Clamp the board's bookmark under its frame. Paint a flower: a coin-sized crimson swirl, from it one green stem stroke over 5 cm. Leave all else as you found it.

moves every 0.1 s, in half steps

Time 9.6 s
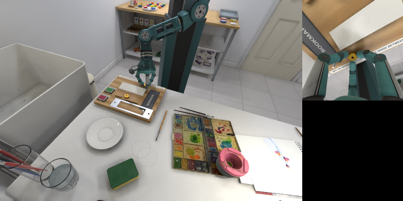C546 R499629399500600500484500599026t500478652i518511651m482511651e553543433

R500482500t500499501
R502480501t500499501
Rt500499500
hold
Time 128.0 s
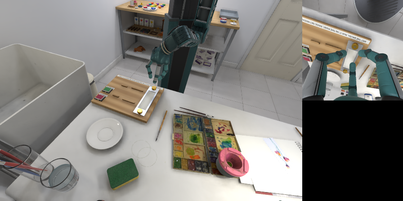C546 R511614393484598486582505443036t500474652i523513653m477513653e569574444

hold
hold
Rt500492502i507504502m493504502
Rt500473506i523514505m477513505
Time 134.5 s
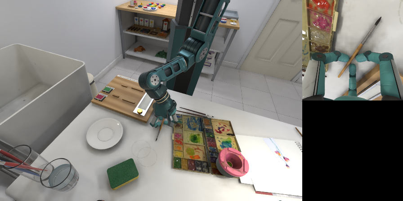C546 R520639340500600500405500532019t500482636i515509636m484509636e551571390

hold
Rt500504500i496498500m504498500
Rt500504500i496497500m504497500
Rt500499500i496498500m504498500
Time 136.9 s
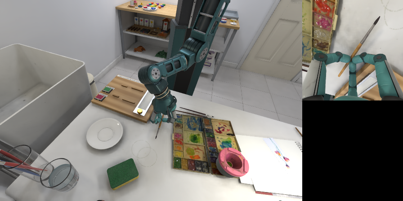C546 R515631338493600496404494527004t500485636i507504637m493504637e551571391

R417424465480466544500t500508495i489494491m511494491
R412430462481464546500t500509495
R408434461483460552500i489494491m511494491
R406436460486458555500t500510494i488493490m511493490
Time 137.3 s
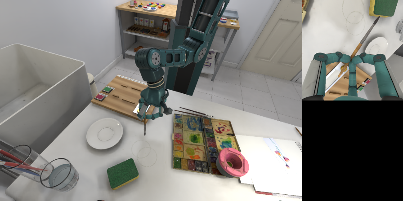C546 R496617330463590477407463503003t500485636i506504636m494504636e549570388

R408440461491456559500
R410444461494456561500i487493489m513493489
R414450461499456561500t500511493i487492488m513492488
R419452461501456562500
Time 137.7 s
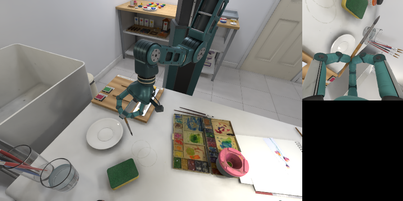C546 R476605322439568459434428479002t500485636i506504636m494503637e547569386

R425452462507456562500t500512492i486492486m514492486
R430450462511458564500
R435444460513460563500t500513491i484491485m515491485
R439436459518460563500
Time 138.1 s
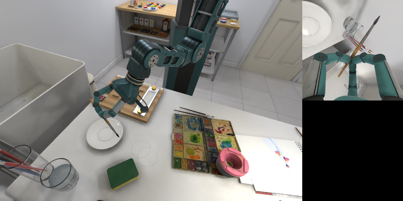C546 R461592313429542443481411459002t500485636i506504636m494503637e545569384

R446428458522462563500
R451422458525464562500
R455420460527466561500
R458420461529468562500
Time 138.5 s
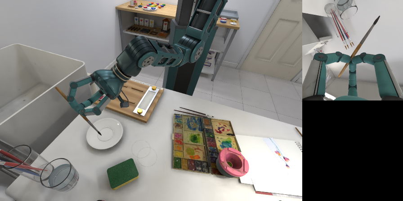C546 R451576305432523430532423444002t500485636i506504636m494503637e542566380

R463426461532470561500
R465434460535472560500
R467446461537476559500
R468456464541478560500
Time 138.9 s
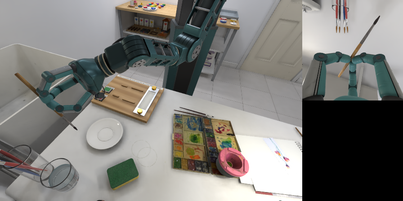C546 R444562296439514422569462439002t500485636i506504636m494503637e538563376

R470468464541480560500
R473480468539482555500
R486492478526488536500
R495496491
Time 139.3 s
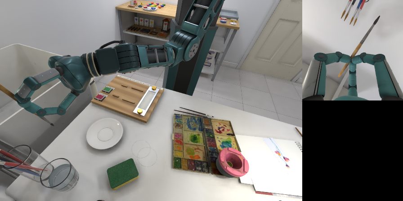C546 R439559290443514419582500443002t500485636i506504636m494503637e534560373

hold
hold
hold
hold
R500508500e500508500
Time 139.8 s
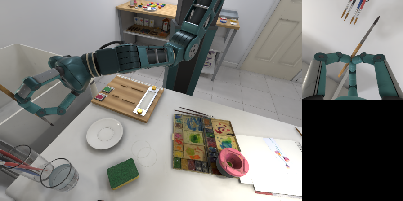C546 R439559290443514419582500442002t500485636i506504636m494503637e534560373

R500522500e500522500
R500538500e500538500
R500550500e502546501
R500556500e502548501
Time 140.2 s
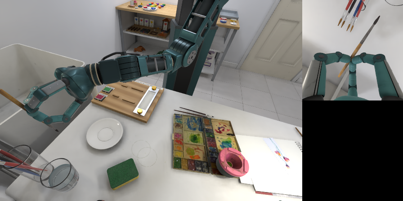C546 R439566290443514419582500442002t500485636i506504636m494503637e534567373

R500552500e502546501
R500548500e502544501
R502540501e500542500
R502540501e500542500
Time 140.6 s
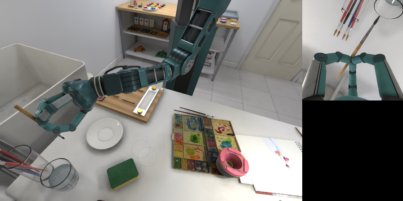C546 R440577291443514419582500442002t500485636i506504636m494503637e534576373

R500540500e500542500
R500540500e500542500
R500532500e498542499
R500518500e498530499
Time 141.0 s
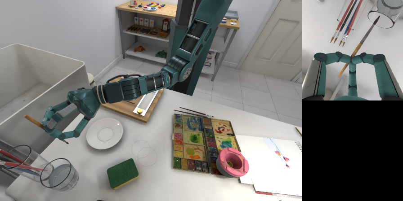C546 R440585291443514419582500442002t500485636i506504636m494503637e534585373

hold
hold
hold
hold
R501502494
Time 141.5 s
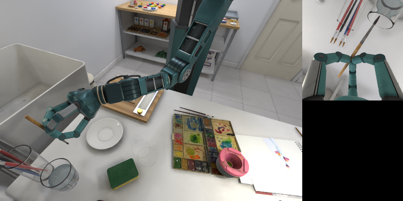C546 R440585291443514419582500442002t500485636i506504636m494503637e534586373

R500504456
R498508418
R498516411
R497530433
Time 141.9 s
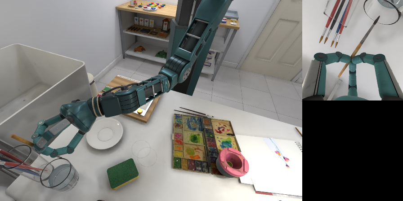C546 R439587278443514419582500442002t500485636i506504636m494503637e530580364

R500546465
R502558490
R505568504
R503564503
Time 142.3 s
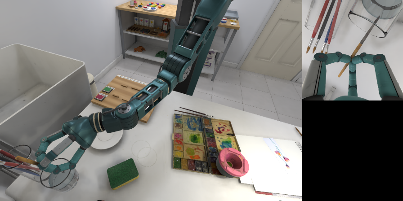C546 R439598273443514419582500442002t500485636i506504636m494503637e528575359

R507542499
R509516495
R497500503
R483498512
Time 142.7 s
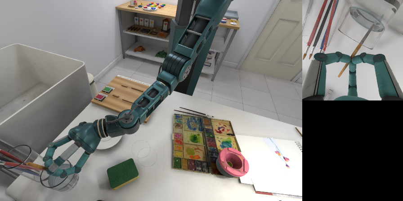C546 R440604273443514419582500442002t500485636i506504636m494503637e528574358

R487498509
R503496497
R509474491
R503448493
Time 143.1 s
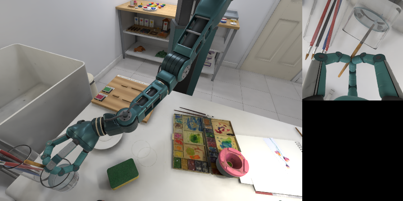C546 R439602273443514419582500442002t500485636i506504636m494503637e528574358

R500434496
R498436504500502500500
R493448534502508496500
R490466570505516494500
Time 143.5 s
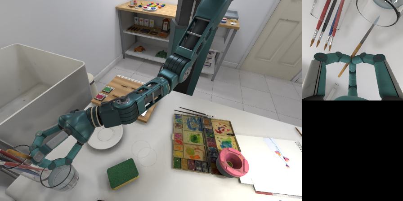C546 R439589275441515420580499440002t500485636i506504636m494503637e530578361

R489482602506522492500
R488490620506526492500
R485498629507528490500
R485502631509530489500
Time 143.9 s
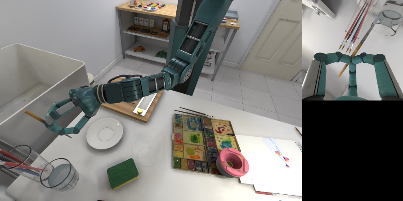C546 R436587299430523433569497427002t500485636i506504636m494503637e534586372

R484502633509530489500
R483502635509530491500
R482502637507530490500
R482506637507530490500
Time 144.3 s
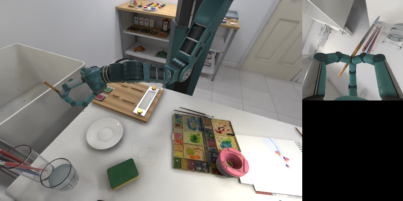C546 R433588328420532450552497415002t500485636i506504636m494503637e537591381

R483514635509530491500
R485524629509530491500
R488542613507526490500
R490560594506522492500
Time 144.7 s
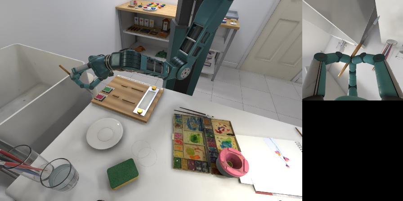C546 R430593355414540468534499406002t500485636i506504636m494503637e538593388

R492576571504516495500
R494574548503510497500
R497550525
hold
